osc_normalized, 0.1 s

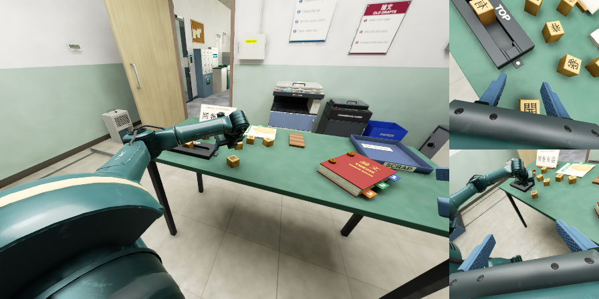R 399 -82 293, 14 87 -47, 97 -21 -11, 110. L 546 441 88, 28 54 -79, 90 -44 1, 62. Base. Camera 98 58 443, 65 55 -53, 65 -76 0

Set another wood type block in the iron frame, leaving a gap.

[0.000, 0.000, 0.000, 0.000, 0.000, 0.000, -1.00, 0.014, -0.083, -0.002, -0.003, 0.012, 0.061, -0.13, 0.000, 0.000, 0.000]
